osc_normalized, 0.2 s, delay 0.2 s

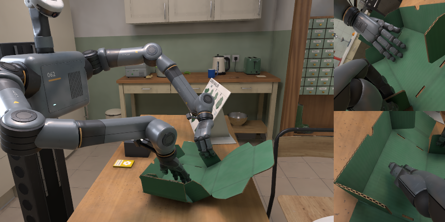R 571 -96 30, -8 -34 -94, 20 91 -35, 28, tips 58 103 74, 33 143 96, 6 153 101, -22 144 97. L 662 136 63, 33 -8 -94, 8 99 -6, 0, tips 16 -35 123, 24 -50 124, 6 -50 124, -13 -50 121. Base. Camera 834 -728 522, -35 89 -30, 93 36 -3

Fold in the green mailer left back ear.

[0.000, 0.000, 0.000, 0.000, 0.000, 0.000, 0.73, 0.000, 0.000, 0.000, 0.000, 0.000, 0.000, 0.000, 0.000, 0.000, 0.000, 0.000, 0.000, -0.078, 0.003, -0.041, 0.016, -0.148, 0.002, 1.00, 0.000, 0.000, 0.000, 0.000, 0.000, 0.000, 0.000, 0.000, 0.000, 0.000, 0.000, 0.000, 0.000, 0.000, 0.000]
